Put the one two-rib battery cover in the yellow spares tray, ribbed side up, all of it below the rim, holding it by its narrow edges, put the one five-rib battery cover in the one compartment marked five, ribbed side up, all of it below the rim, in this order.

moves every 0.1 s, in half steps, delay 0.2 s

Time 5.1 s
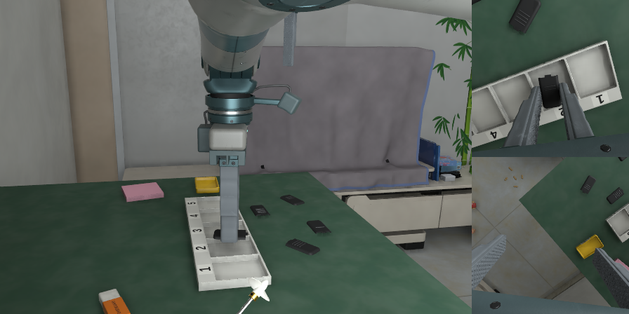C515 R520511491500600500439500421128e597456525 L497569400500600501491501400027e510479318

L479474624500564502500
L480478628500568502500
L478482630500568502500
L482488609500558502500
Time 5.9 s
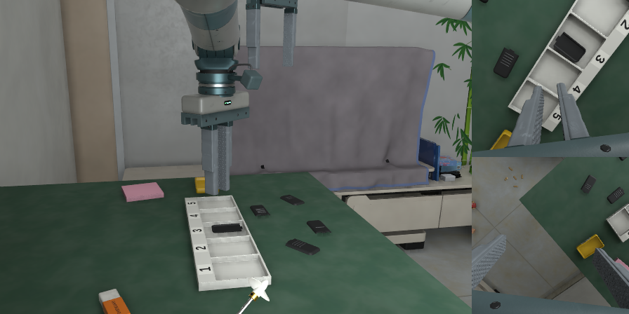C515 R519512491500600500439500421128e597456525 L492564432500600500437500422021e500474350

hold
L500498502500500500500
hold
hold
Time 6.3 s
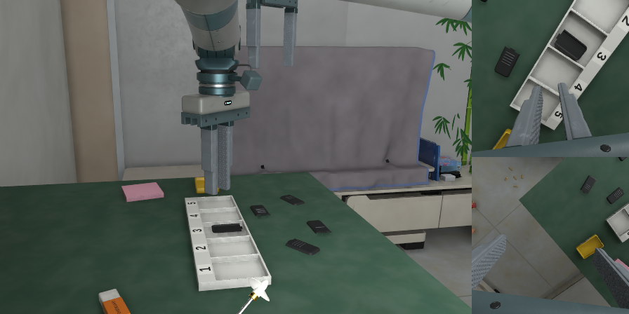C515 R520511491500600500439500421128e597456525 L491564432500600501437500422024e500474350

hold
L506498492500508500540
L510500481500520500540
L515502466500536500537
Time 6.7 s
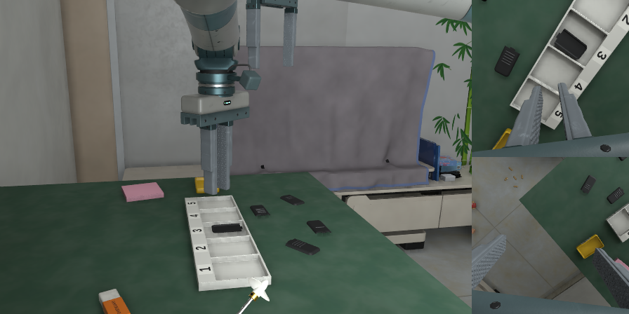C515 R520511491500600500439500421128e597456525 L491564432500600500436500423029e500474350

L520506454500552500500
L524510445500564500500
L526516443498570500500e511510448
L524520445498568500500e510512455
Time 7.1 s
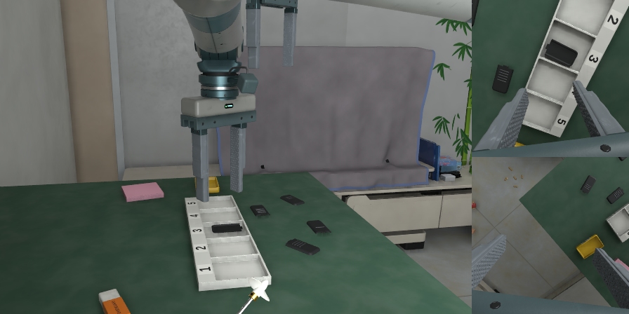C515 R519511491500600500439500421128e597456525 L494565426500600501419500441066e501476343

L522522452498564500500e510510461
L517520465500550500500
L513516475500536500500
L508508488500520500500
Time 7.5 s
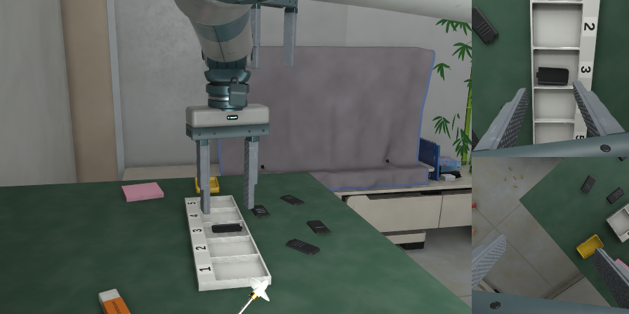C515 R520511491500600500439500421128e597456525 L497569418500600500403500474066e503477336

hold
hold
hold
hold
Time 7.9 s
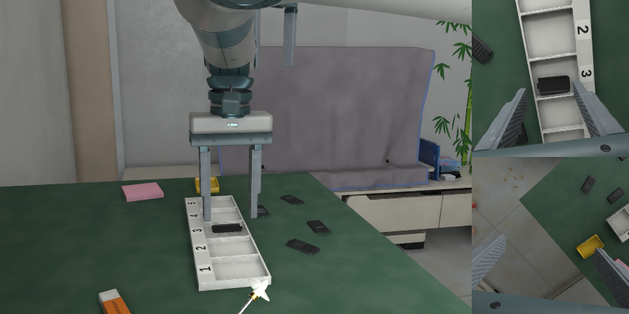C515 R519511491500600500439500421128e597456525 L498570416500600500402500483066e503478335

L504506499
L503514497
L503520497498500500500
L502522500
L502518502
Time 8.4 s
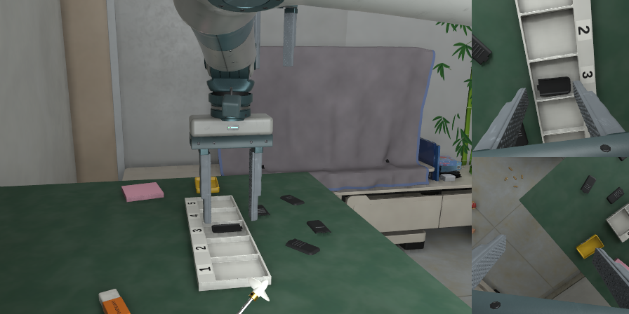C515 R519511491500600500439500421128e597456525 L498572416500600500402500482066e503479335

L502514502
hold
L504502499
L506498499
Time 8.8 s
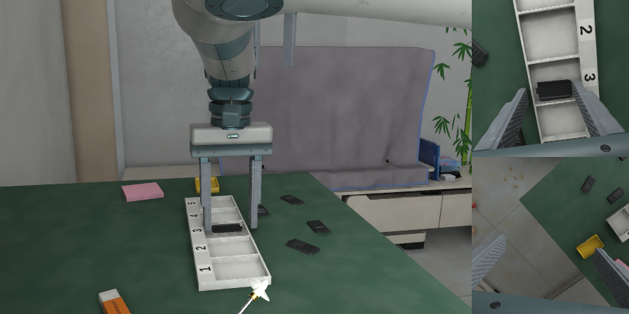C515 R519511491500600500439500421128e597456525 L498575416500600499402500482066e503480336

L508498498
L510498498
L511498495
L510498491
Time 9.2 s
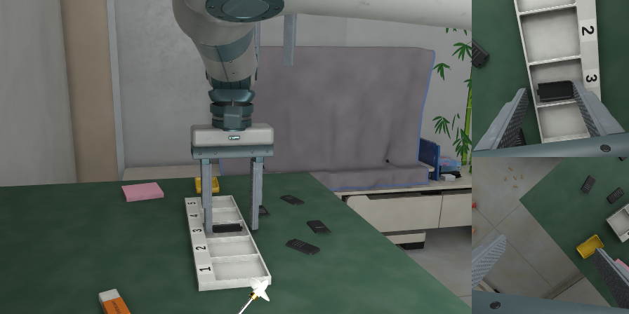C515 R520511491500600500439500421128e597456525 L498575415500600499402500482066e503480335

L509498486
L508498482
L508498482
L506498482
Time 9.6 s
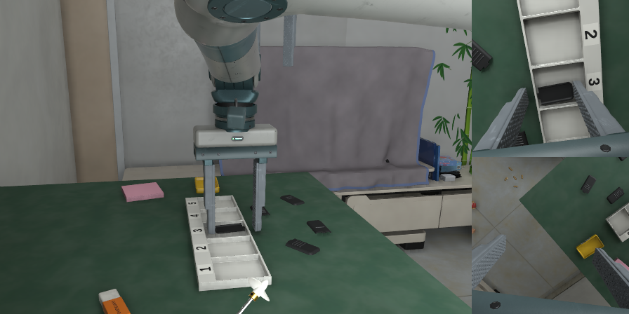C515 R519511491500600500439500421128e597456525 L499575414500600499402500482066e503481333

L507498484
L505496487
L506496488
L502496491
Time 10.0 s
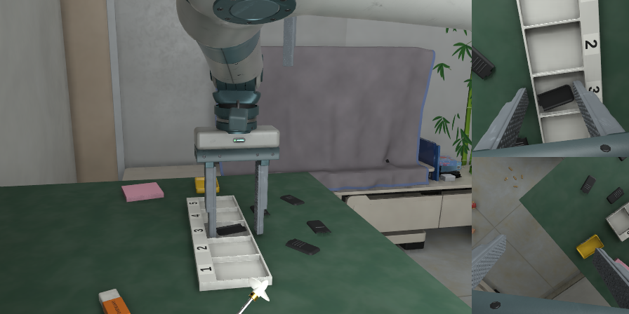C515 R519511491500600500439500421128e597456525 L500575411500600499402500482066e504481331

hold
L500490498
L500482500
L500472500
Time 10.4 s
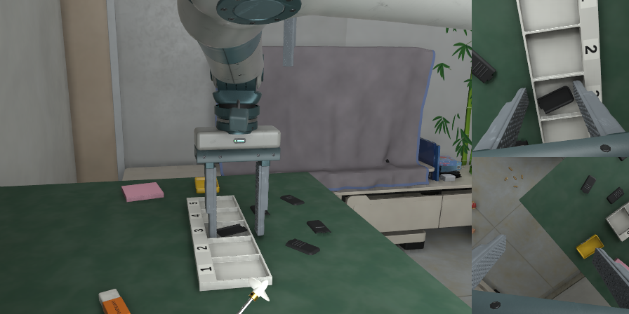C515 R519511491500600500439500421128e597456525 L500575410500600499402500482066e505481329

L502466500500502500466
L502472502500510500500
L500482502500520500500e499488504
L500492502500536500500
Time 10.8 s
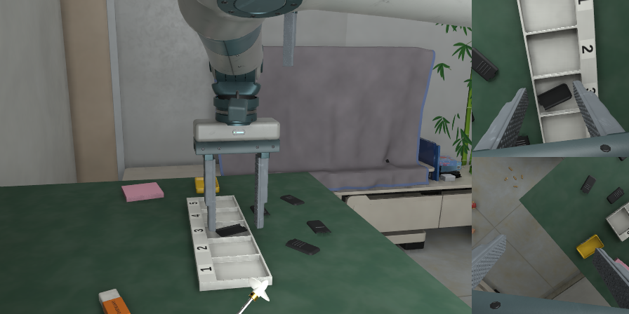C515 R520511491500600500439500421128e597456525 L500571410500600500401500484066e505480328

L499496504500552500500
L501496504500564500500
L499496504500570500500
L499498504500574500500
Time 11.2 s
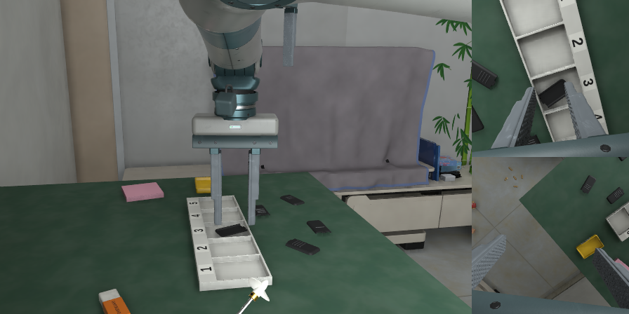C515 R519511491500600500439500421128e597456525 L499570410500600500400500509032e505479329

L499498506500576500500e496496511
L501498506500576500500
L501498506500574500500
L499498504500570500500
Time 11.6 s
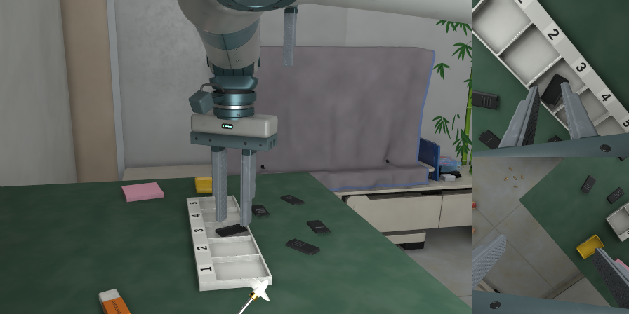C515 R519511491500600500439500421128e597456525 L499570411500600499416500554032e505478330

L499500504500566500500
L500500502500552500500
L500500502500538500500
hold
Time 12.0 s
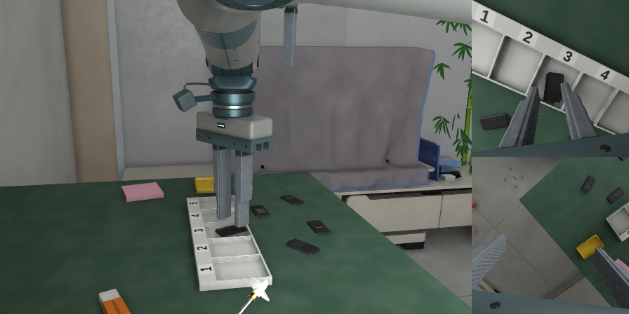C515 R519511491500600500439500421128e597456525 L499570412500600499437501577032e504479331

hold
hold
hold
hold
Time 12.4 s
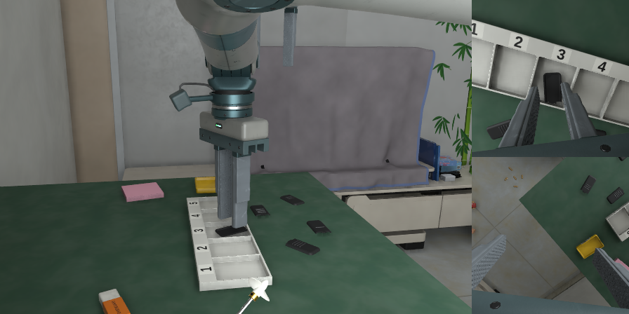C515 R519511491500600500439500421128e597456525 L498570412500600499444501583032e504479331

L504496501505502495500
L504496501510502490500
L502496502517504478500e511508469
L502496502523504466500
L502494502529506458500
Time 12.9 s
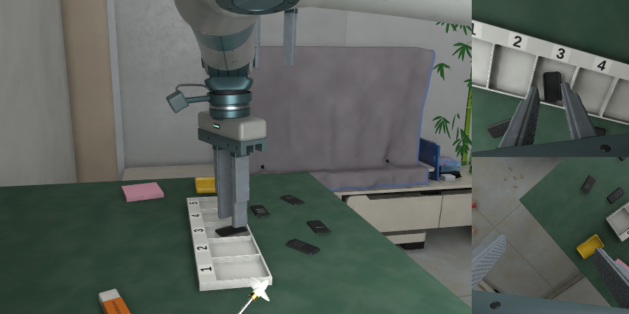C515 R520511491500600500439500421128e597456525 L499570412506600504445500584032e505480328

L503494503533506454500
L500494502532506452500
L501494504532506450500
L499494504532506450500
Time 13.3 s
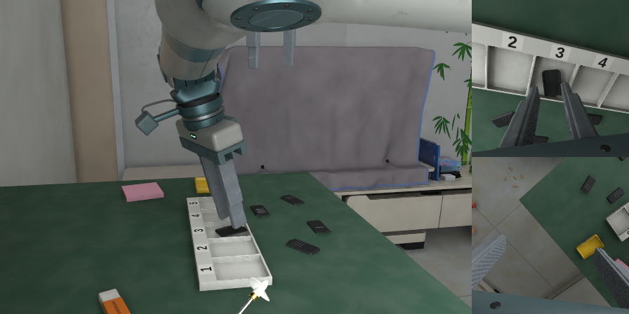C515 R519511491500600500439500421128e597456525 L499570412531593518448500585032e507484323

L499494504532506450500
L500494502530506452500e488542529
L500494502527506455500
L500496502521504465500
